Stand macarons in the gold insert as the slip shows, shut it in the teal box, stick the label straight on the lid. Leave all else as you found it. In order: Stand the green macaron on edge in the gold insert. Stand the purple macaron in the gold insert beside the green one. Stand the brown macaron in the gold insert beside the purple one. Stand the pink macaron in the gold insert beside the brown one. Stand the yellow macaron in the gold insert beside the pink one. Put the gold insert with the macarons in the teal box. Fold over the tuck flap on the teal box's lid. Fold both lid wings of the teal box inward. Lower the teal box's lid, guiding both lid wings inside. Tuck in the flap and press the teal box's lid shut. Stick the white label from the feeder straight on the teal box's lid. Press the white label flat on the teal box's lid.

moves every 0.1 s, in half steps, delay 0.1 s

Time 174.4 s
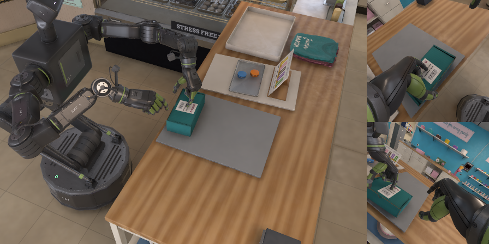C548 R478732471544589511590458487040t515509624i515584626m507544574r490540566l479539559e376721423 L501755510459591494435476572047t515496624i515412626m507456574r490460566l479461560e466729590

L494488502
L478486508
L465494515
L473510512
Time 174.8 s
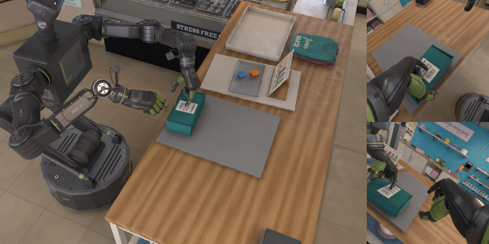C548 R479733471544589511590458487040t515509624i515584626m507544574r490540566l479539559e376721423 L498754510459591496436474572048t515496624i515410625m507456574r490460566l479461560e466729591

L490518507i500501501
L498514502
L498508502
L498498502
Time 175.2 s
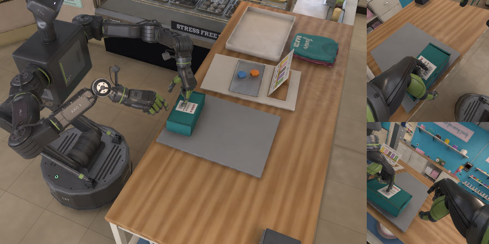C548 R478732471544589511590458487040t515509624i515584626m507544574r490540566l479539559e376721423 L496755511459591494436476573047t515496624i515412626m507456574r490460566l479461560e466731595

L494486502i500499500
L480486507
L467494512
L475510512
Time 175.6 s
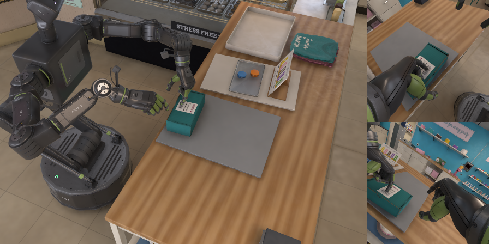C548 R479733471544589511590458487040t515509624i515584626m507544574r490540566l479539559e377721423 L493754512459591495436474572047t515496624i515411626m507456574r490460566l479461560e466730595

L490520507
L498516502
L498506502
L498488502
